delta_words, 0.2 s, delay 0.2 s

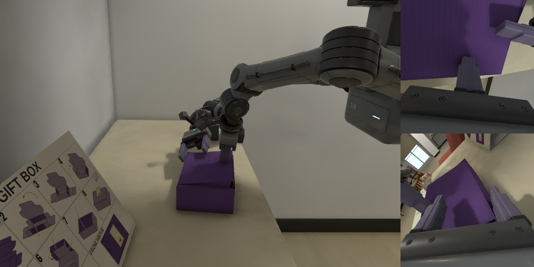R -13 411 976, -12 28 -95, -86 45 23, 79. L 88 394 911, -6 93 35, 7 -35 94, 0. Base. Camera 510, 1 33 94, 100 -3 0

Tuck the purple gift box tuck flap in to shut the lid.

R right 1 down 1 tipaway 0 close 1 L right 3 down 24 tipaway 0 B500500500
